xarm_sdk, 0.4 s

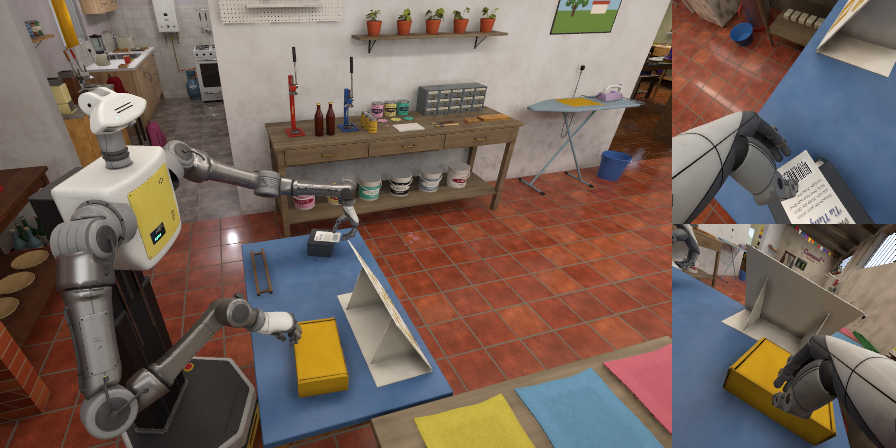R 503 -135 901, 9 17 -98, 95 27 14, 6, tips 17 39 134, 25 61 136, 6 62 136, -11 62 131. L 641 483 873, -58 -7 -81, -81 14 57, 34, tips 14 -25 134, 25 -76 135, 7 -76 135, -11 -76 132. Base. Camera 696 -909 1821, -4 84 -54, 100 5 0
right.set_servo_cartesian([502.9, -135.3, 901.1, 172.1, -8.1, 107.0])
right.set_gripper_position(52)
right.move_thumb(16.6, 39.1, 134.4)
right.move_index(24.5, 61.3, 135.8)
right.move_middle(6.1, 62.0, 135.5)
right.move_ring(-11.1, 62.1, 131.4)
left.set_servo_cartesian([641.3, 482.7, 872.5, 144.9, -8.0, -94.5])
left.set_gripper_position(282)
left.move_thumb(14.4, -25.3, 134.4)
left.move_index(24.6, -75.7, 135.0)
left.move_middle(6.5, -76.2, 135.3)
left.move_ring(-11.3, -76.2, 131.8)
base.move(0.0, 0.0, 0.0)

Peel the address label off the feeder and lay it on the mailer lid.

right.set_gripper_position(53)
right.move_thumb(16.3, 39.3, 134.3)
right.move_index(24.7, 62.0, 134.9)
left.set_servo_cartesian([635.4, 482.4, 866.2, 144.9, -8.0, -94.6])
left.set_gripper_position(283)
left.move_thumb(14.2, -25.4, 134.4)
left.move_middle(6.5, -76.9, 135.1)
